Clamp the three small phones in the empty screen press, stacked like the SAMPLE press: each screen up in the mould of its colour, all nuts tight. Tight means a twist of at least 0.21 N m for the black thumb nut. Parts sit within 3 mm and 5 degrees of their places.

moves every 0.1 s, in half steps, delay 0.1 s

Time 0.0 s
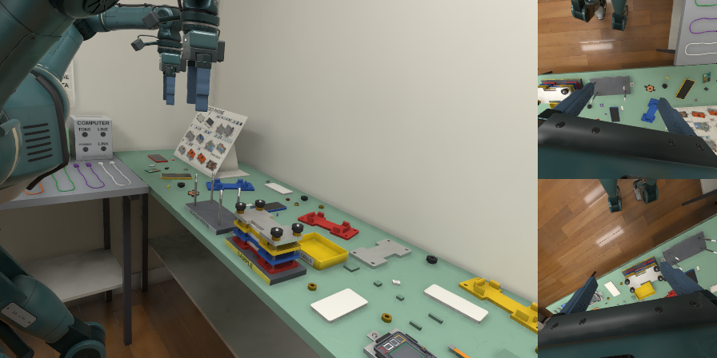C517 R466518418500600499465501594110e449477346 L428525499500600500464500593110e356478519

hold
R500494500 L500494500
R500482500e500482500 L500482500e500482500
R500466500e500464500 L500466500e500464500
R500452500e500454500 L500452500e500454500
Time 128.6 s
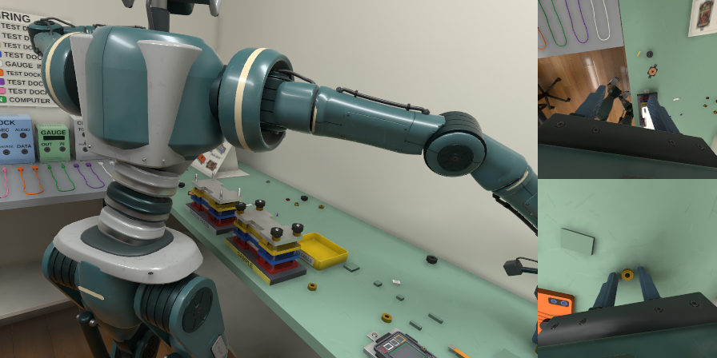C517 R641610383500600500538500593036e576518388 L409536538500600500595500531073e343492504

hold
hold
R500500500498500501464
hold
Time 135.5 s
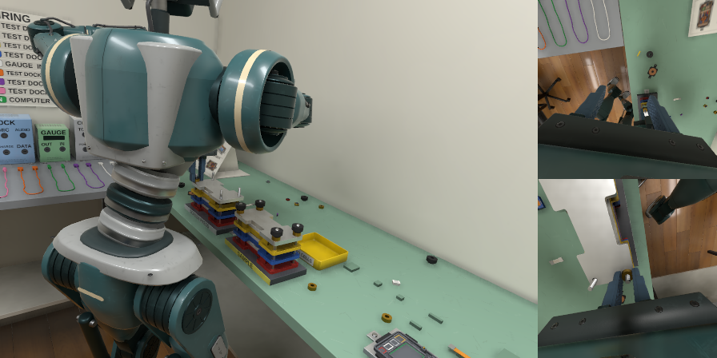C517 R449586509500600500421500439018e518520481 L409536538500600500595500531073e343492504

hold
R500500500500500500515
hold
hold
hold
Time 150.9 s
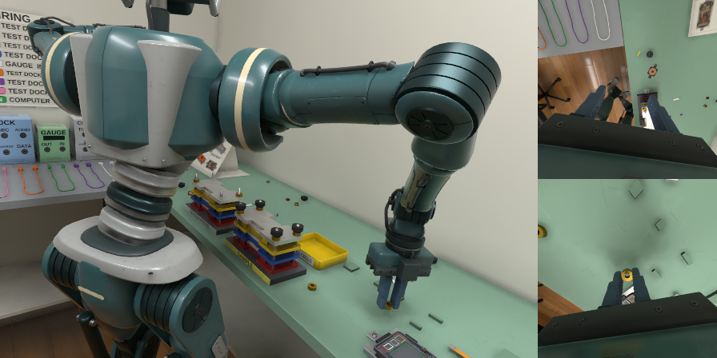C517 R570601398500600500598500517018e547499345 L409536538500600500595500531073e343492504

R442462610500452500500e558520548
R439474622500446500500e579534571
R438474624500446500500e584542588
R436474623500446500500e582548607
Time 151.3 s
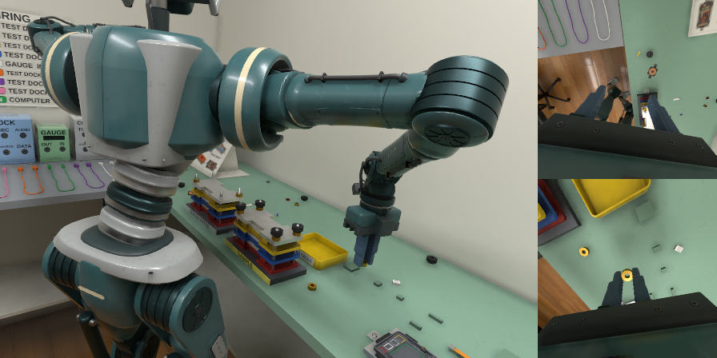C517 R560591420500600500588500548018e557502353 L409536538500600500595500531073e343492504

R435474621500448500500
R435474621500448500500
R435476621500448500500
R428476619500450500500
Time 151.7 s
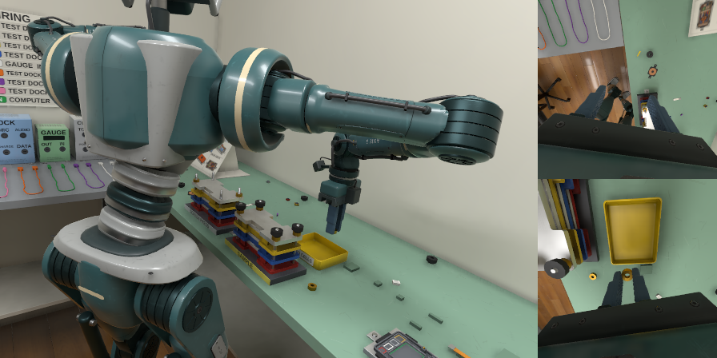C517 R546586446500600500563500578018e573512379 L409536538500600500595500531073e343492504

R420478613501454502500
R414480607501458502500e498518659
R407482601502462499500
R397482596502466499500
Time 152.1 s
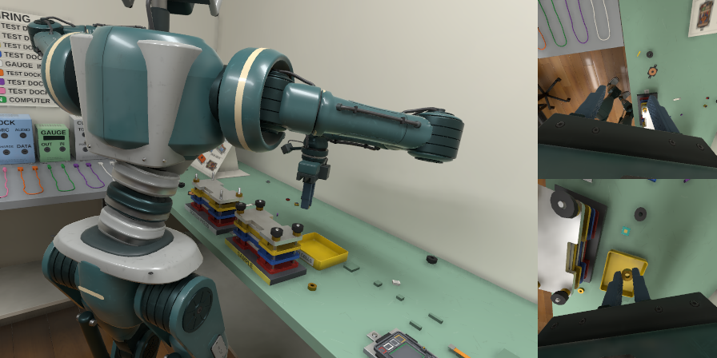C517 R531582470500600499534501594018e578519412 L409536538500600500595500531073e343492504

R393486589500472500500
R388488582501476502500
R386490576503480501500
R381490574503482501500e412498616
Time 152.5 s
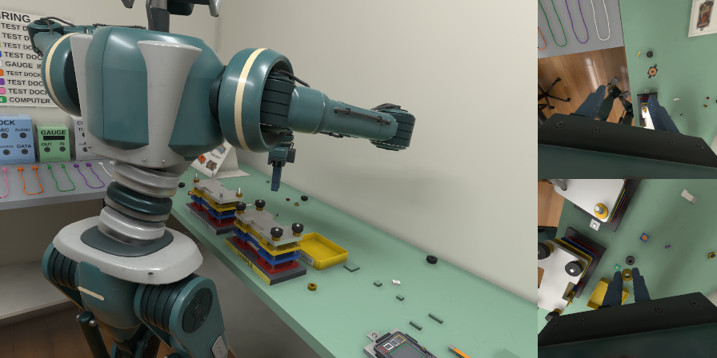C517 R508578489500600499512501599018e568521444 L409536538500600500595500531073e343492504

R381492574502482499500
R383492573500480500500
R385492572501480502500
R394492567503484501500
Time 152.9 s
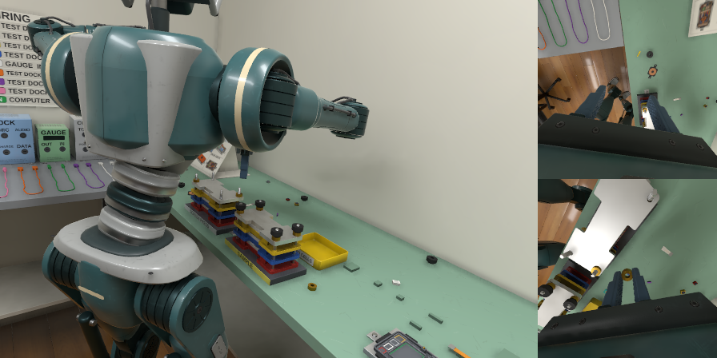C517 R484577505501600499499501600018e548521467 L409536538500600500595500531073e343492504

R410494558503486501500
R436498542503490501500
R462504525503494501500
R485506513
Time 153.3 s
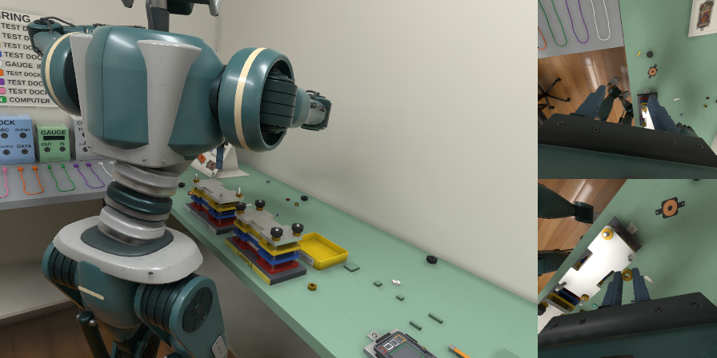C517 R464575517500600499488501599018e528520478 L409536538500600500595500531073e343492504

hold
hold
hold
hold
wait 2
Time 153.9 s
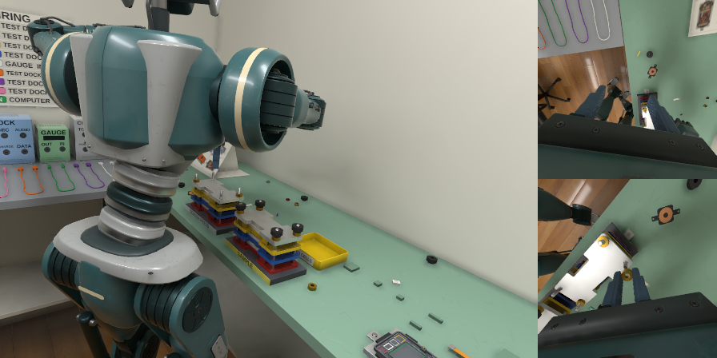C517 R462576519500600500487500599018e526520479 L409536538500600500595500531073e343492504

R495506497
R492514494
R492518496
R496516499
R498514501
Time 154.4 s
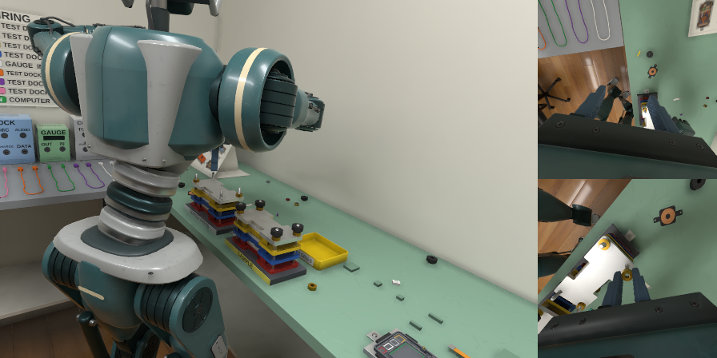C517 R461578518500600500487500599018e525521479 L409536538500600500595500531073e343492504

R500514500
R500518500
R500524500
R500526500
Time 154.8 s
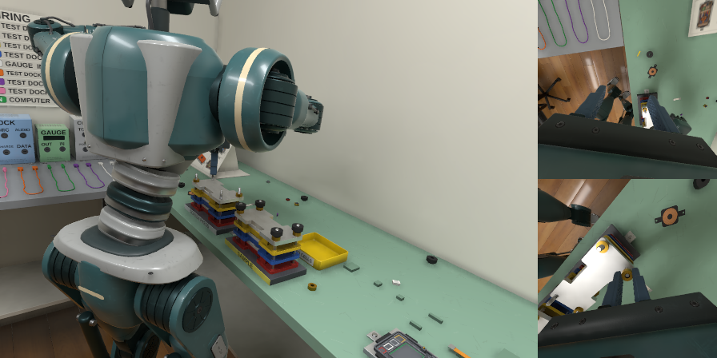C517 R461582518500600500487500599018e525524479 L409536538500600500595500531073e343492504

R500522500
R500514500
hold
hold
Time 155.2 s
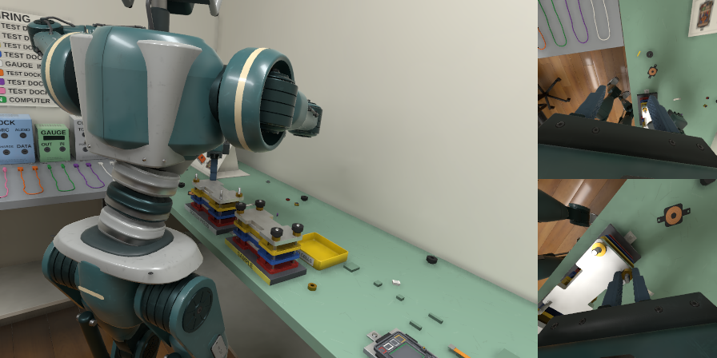C517 R461586518500600500487500599018e525525479 L409536538500600500595500531073e343492504

R500500500500500500515
hold
hold
hold
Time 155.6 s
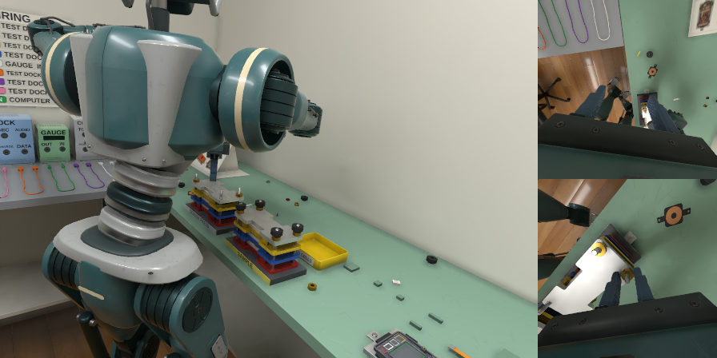C517 R461586518500600500487500599028e525525479 L409536538500600500595500531073e343492504

hold
hold
R502480499
R505456496
R520432483
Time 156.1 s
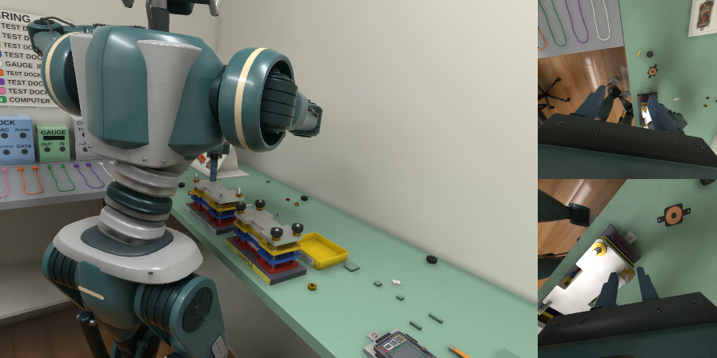C517 R461585518500600500487500599033e525524479 L409536538500600500595500531073e343492504

R541426465499500503503
R572450444499500504500
R592486427497500505500
R601508418497500505500
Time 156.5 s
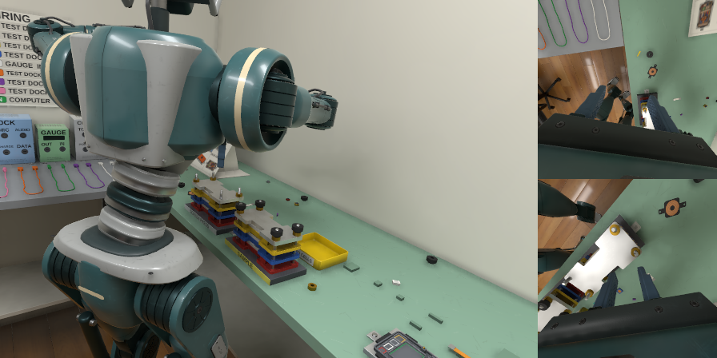C517 R469572512498600501487499599036e536518475 L409536538500600500595500531073e343492504

R601516418497500505500
R603518417497500505500
R604520414497500505500
R603518417497500505500
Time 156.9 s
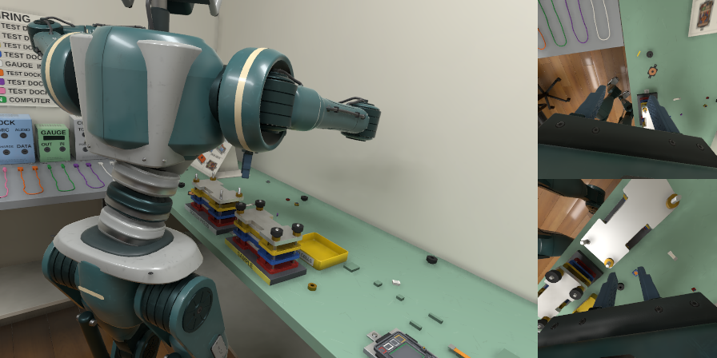C517 R491574494495600500487499599036e559520457 L409536538500600500595500531073e343492504

R603518417497500505500
R601518418
R601520418497500503500
R602520415497500505500
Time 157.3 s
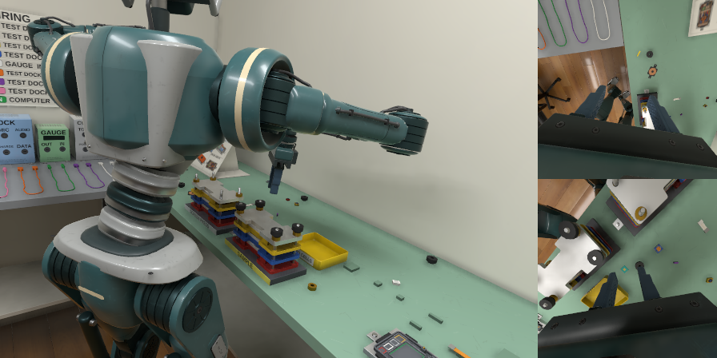C517 R512578477491600499487499599036e574521429 L409536538500600500595500531073e343492504

R596520415498500507500
R586524404498500507500
R568530395498500507500
R542536387499500509500
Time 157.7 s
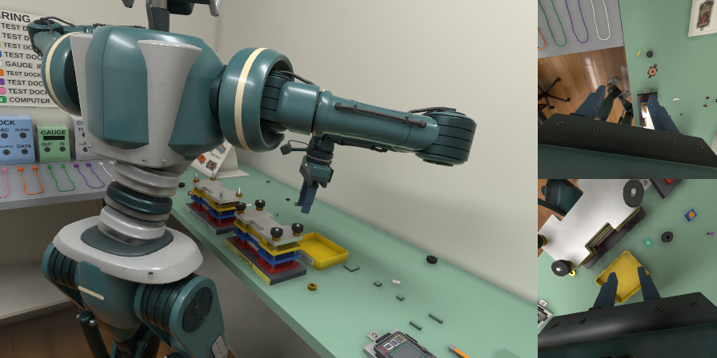C517 R532582458486599498487500599036e577516395 L409536538500600500595500531073e343492504

R521540379497500511500
R499544376497500511500e449456391
R487546380497500511500e446458408
R486550401499500511500e459464440
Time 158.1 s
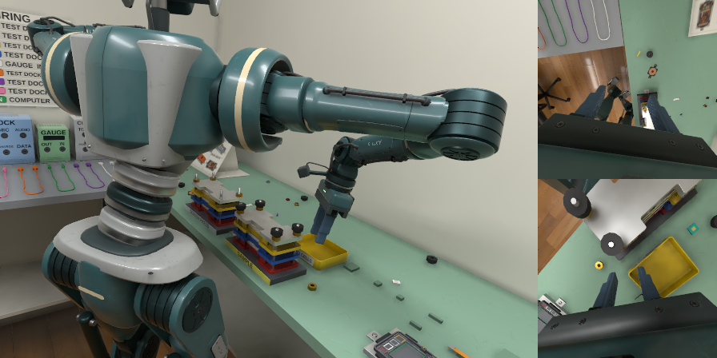C517 R537591432478598497487500599036e568507368 L409536538500600500595500531073e343492504

R490552425498500507500e478478472
R495548460
R498540488499498503500
R500522500
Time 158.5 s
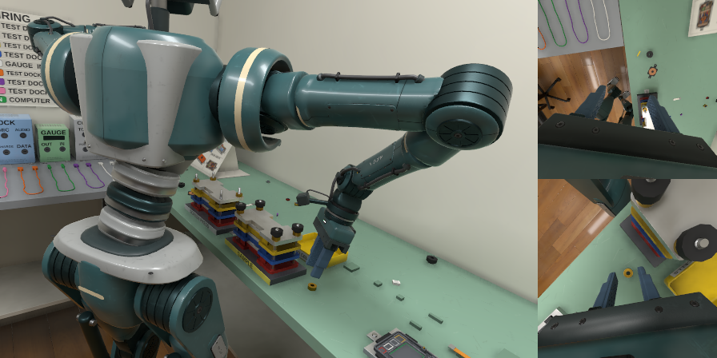C517 R534601416473596497486500599036e563502360 L409536538500600500595500531073e343492504

hold
R500500500
hold
hold
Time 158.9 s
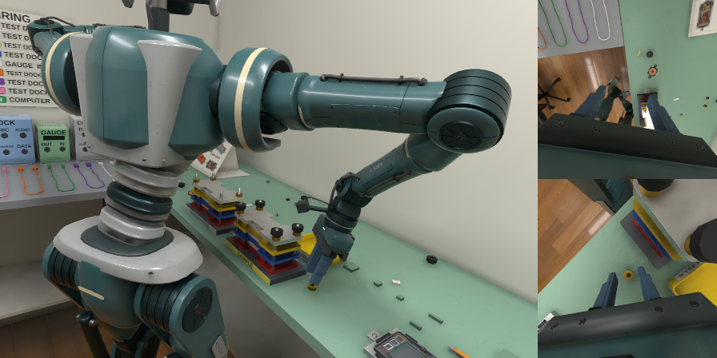C517 R534604416472596496486500599036e564504362 L409536538500600500595500531073e343492504

hold
hold
R500512500
R502526499
R502530499
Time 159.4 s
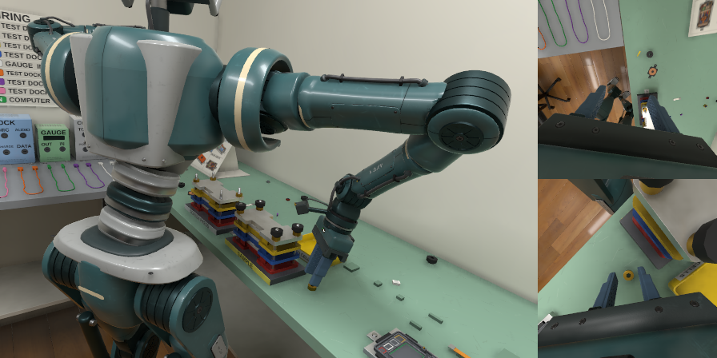C517 R534606416472596496486500599036e566505364 L409536538500600500595500531073e343492504

R502524499
R500514500
R500506500499502498500
hold
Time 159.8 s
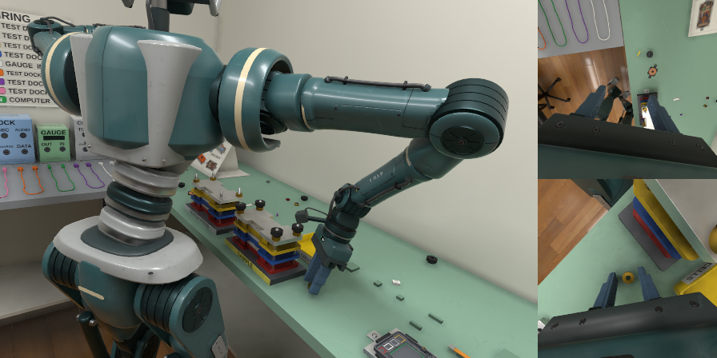C517 R534610416472596496486500599036e567506366 L409536538500600500595500531073e343492504

R500500500500500500500
hold
R500500500500500500464
hold
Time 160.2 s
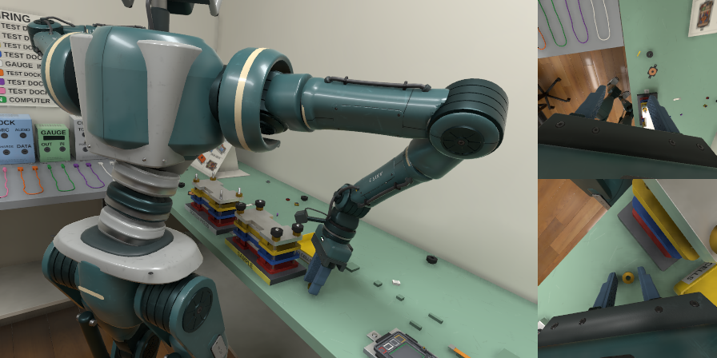C517 R534610416473596496486500599035e567506366 L409536538500600500595500531073e343492504

hold
hold
hold
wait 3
R501476502
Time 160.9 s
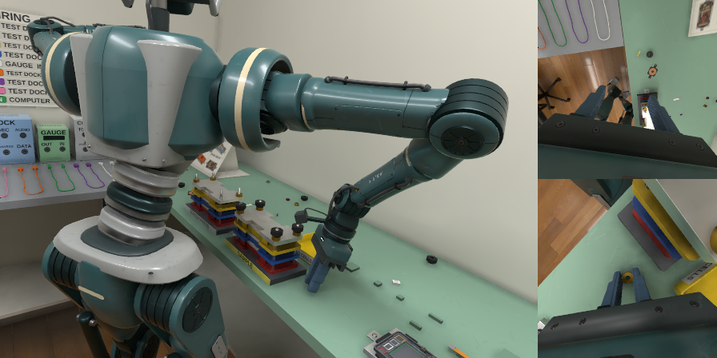C517 R534610416473596496486500599019e567506366 L409536538500600500595500531073e343492504

R501450504
R505426515500496500500
R510412530500494500500
R517416556500488500500
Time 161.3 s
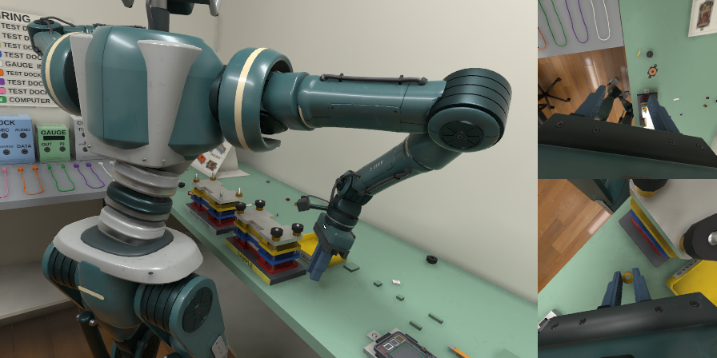C517 R535601418473596496485500599019e564503361 L409536538500600500595500531073e343492504

R524430578502484499500
R528452596501480497500
R527468605501478497500
R508474607501474497500
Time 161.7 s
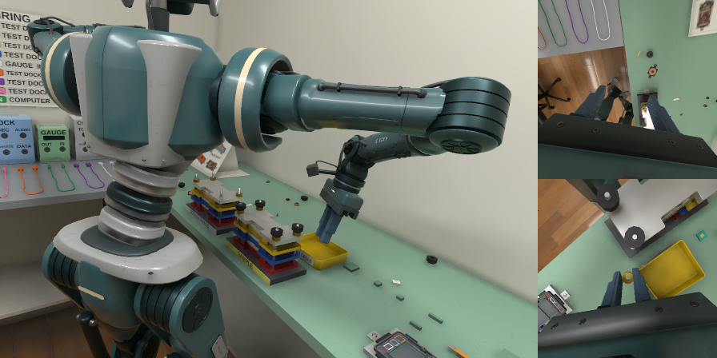C517 R541585435475597493473500596019e571509372 L409536538500600500595500531073e343492504

R486472604501470497500
R457468592501466497500
R431466576501464497500e520524624
R413468556499466498500e511512621
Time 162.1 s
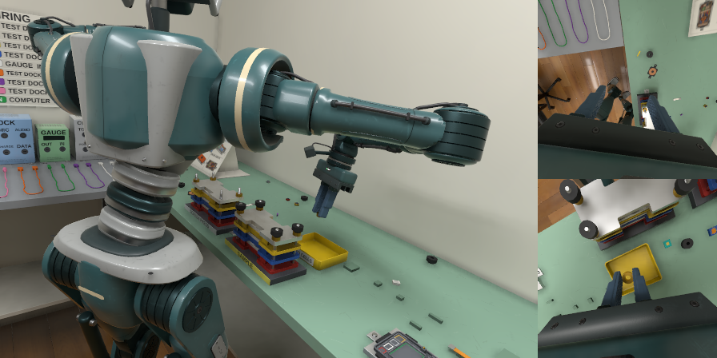C517 R538580454478597489455500589019e577516391 L409536538500600500595500531073e343492504

R403468543500468500500
R398470536500468500500
R398470536500468500500
R398470536498470501500
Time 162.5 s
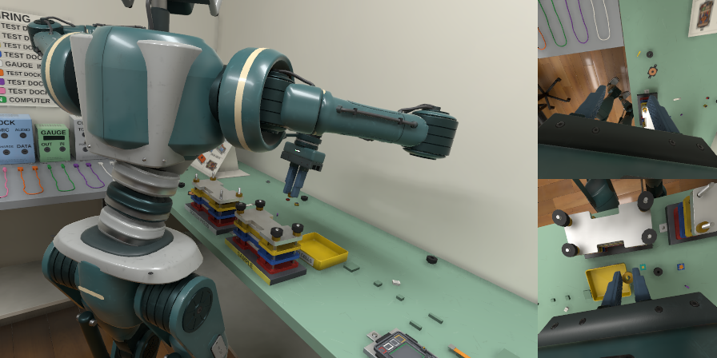C517 R518573465482597484434500575019e577518417 L409536538500600500595500531073e343492504

R398470536499470503500
R396470537499468503500
R398470534497468503500e428486619
R399474534497468503500
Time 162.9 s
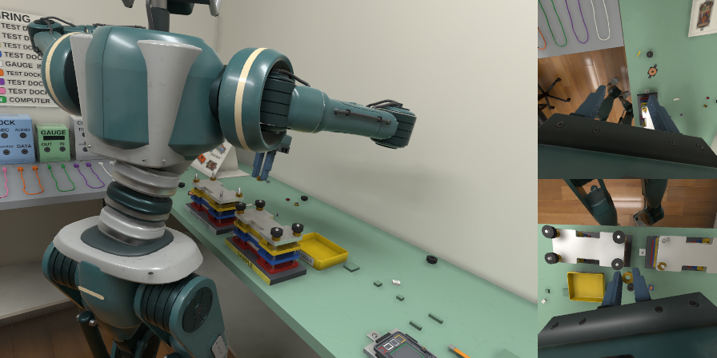C517 R496566473486597479419501558019e568519445 L409536538500600500595500531073e343492504

R404484534499470503500
R427522527499478503500
R457560517501488502500
R483566506
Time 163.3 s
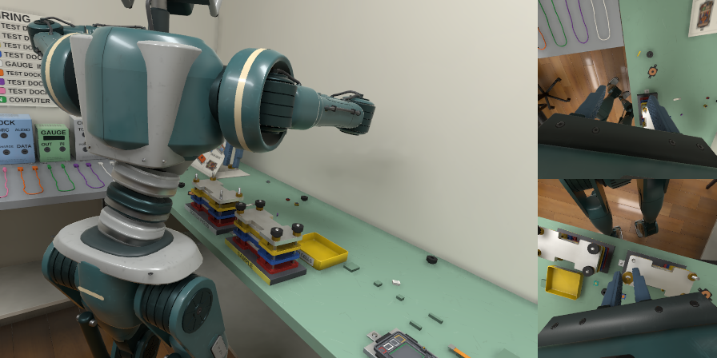C517 R476567480490596474408501539019e550520465 L409536538500600500595500531073e343492504

R496550501
R500526500500500500500
hold
hold
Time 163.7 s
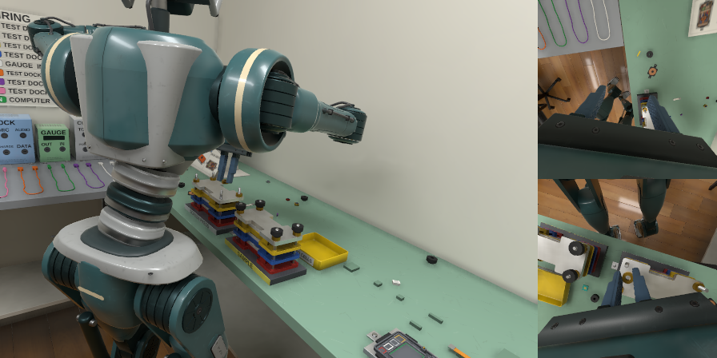C517 R475575481490596474408500538019e550524465 L409536538500600500595500531073e343492504

hold
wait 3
R497504491
R494508481
R493512479
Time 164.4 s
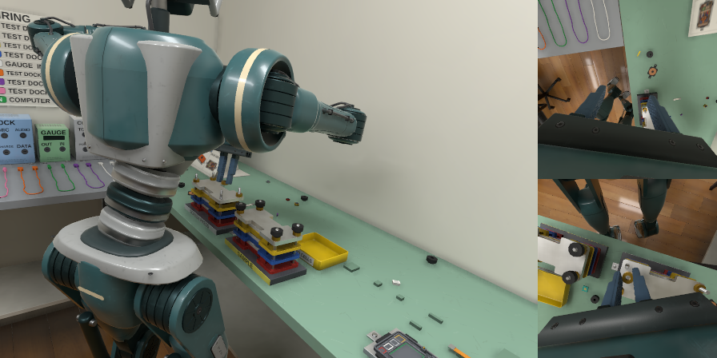C517 R474576479490596475408500538019e550525465 L409536538500600500595500531073e343492504

R494514483
R497516491
R499516498
R500520500
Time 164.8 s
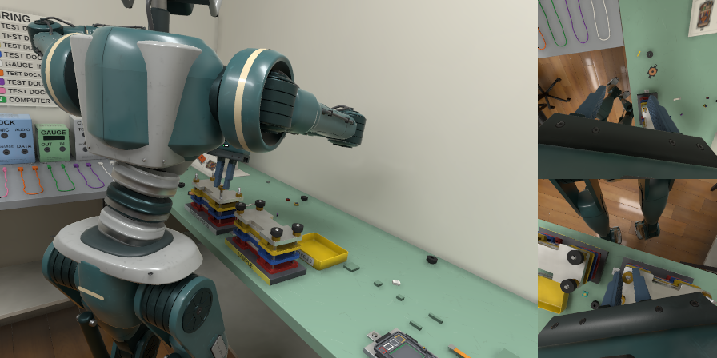C517 R473579476490596474408500538019e550526465 L409536538500600500595500531073e343492504

R500526500
R500528500
R500526500
R500516500
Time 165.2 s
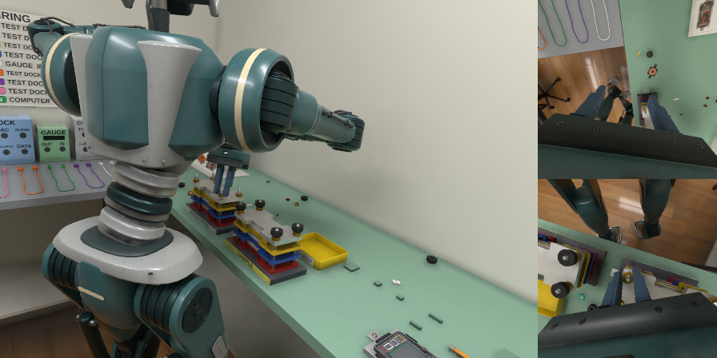C517 R473584476490596474408500538019e549529464 L409536538500600500595500531073e343492504

hold
hold
R500500500
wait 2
R500500500500500500514
hold
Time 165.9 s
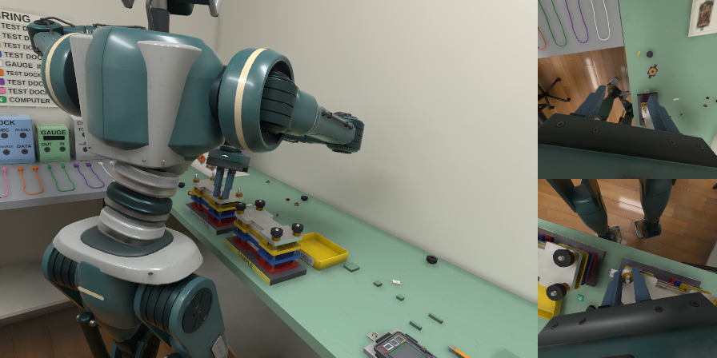C517 R473586476490596474408500538019e549530464 L409536538500600500595500531073e343492504

hold
hold
hold
hold
R502480499
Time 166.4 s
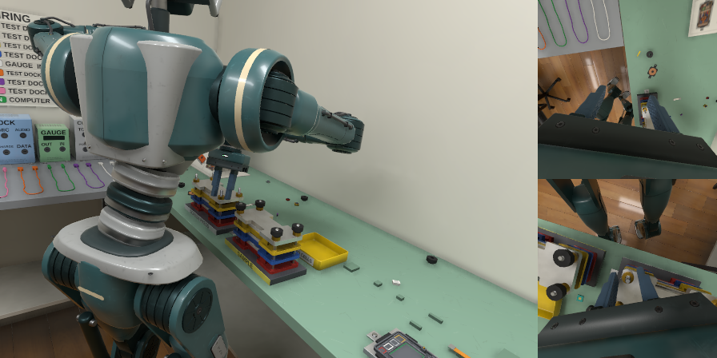C517 R473586476490596474408500538033e549530464 L409536538500600500595500531073e343492504

R507460502502498499500
R526444508506488500500
R549440513509478503511
R573454518514468504500
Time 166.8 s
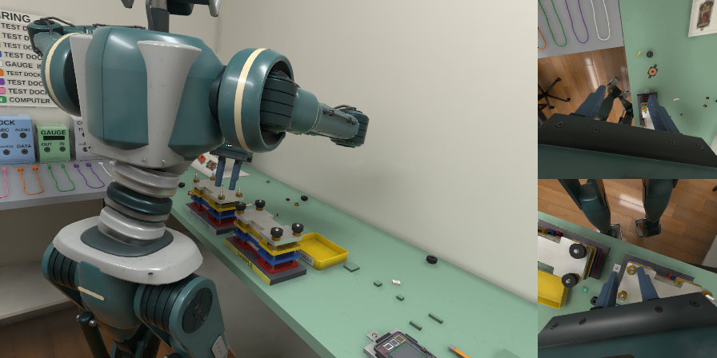C517 R477577477491597477406499533033e551526463 L409536538500600500595500531073e343492504

R590478525520460502500
R599504526521456499500
R595526525518456498500
R590546525516458497500
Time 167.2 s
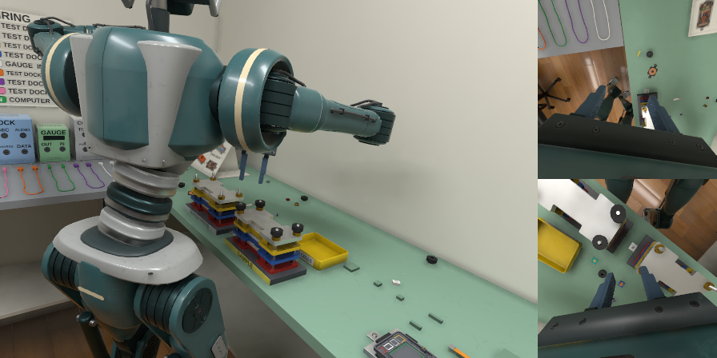C517 R496574482495599488400495504044e562521452 L409536538500600500595500531073e343492504

R581560521516462497500e533508442
R574572519514466497500
R563578517511472496500
R540582512507482496500
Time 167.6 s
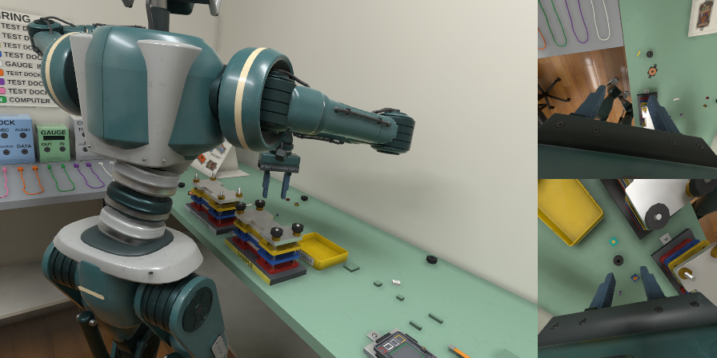C517 R514589487499600498403498475044e570524438 L409536538500600500595500531073e343492504

R518580504506492498500
R504562501
R502542499
R499518503
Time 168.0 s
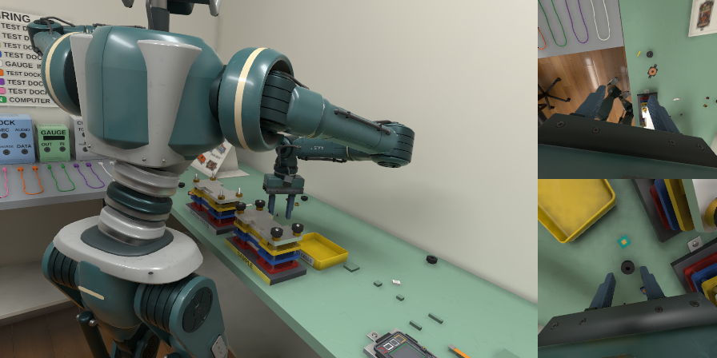C517 R517602487500600500404500472044e570529437 L409536538500600500595500531073e343492504

hold
hold
hold
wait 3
R500514500
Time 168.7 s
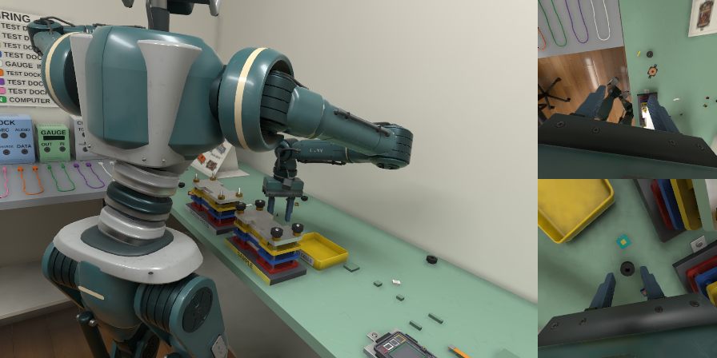C517 R517603487500600500404500472044e569530437 L409536538500600500595500531073e343492504

R500528500
R499532498
R499526498
R500516500
